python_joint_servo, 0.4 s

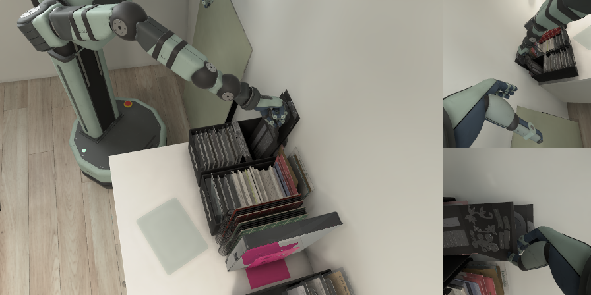R joints 120 -13 -11 53 -24 0 -33, 765 -61 261, 61 -14 -78, 53 80 28, 0, tips 13 32 104, 20 42 105, 5 42 104, -8 34 48. L joints 170 22 68 115 69 -34 1, 378 78 424, 0 0 -100, -100 0 0, 81, tips 13 10 103, 18 -89 104, 3 -89 105, -11 -90 102. Torso joints 716. Camera 797 -655 1031, -15 48 -86, 87 48 12
right.servo_j([2.097, -0.222, -0.189, 0.931, -0.412, -0.003, -0.579])
right.gripper.move(0.000)
right.move_thumb(0.013, 0.032, 0.104)
right.move_index(0.020, 0.042, 0.105)
right.move_middle(0.005, 0.042, 0.104)
right.move_ring(-0.008, 0.034, 0.048)
left.servo_j([2.969, 0.392, 1.193, 2.011, 1.208, -0.590, 0.025])
left.gripper.move(0.081)
left.move_thumb(0.013, 0.010, 0.103)
left.move_index(0.018, -0.089, 0.104)
left.move_middle(0.003, -0.089, 0.105)
left.move_ring(-0.011, -0.090, 0.102)
torso.move(0.716)

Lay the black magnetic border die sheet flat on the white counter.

right.servo_j([2.146, -0.214, -0.186, 0.907, -0.430, -0.069, -0.560])
right.move_thumb(0.014, 0.041, 0.101)
right.move_index(0.018, 0.036, 0.102)
right.move_middle(0.004, 0.038, 0.103)
right.move_ring(-0.008, 0.036, 0.047)
left.servo_j([2.971, 0.392, 1.194, 2.012, 1.209, -0.591, 0.026])
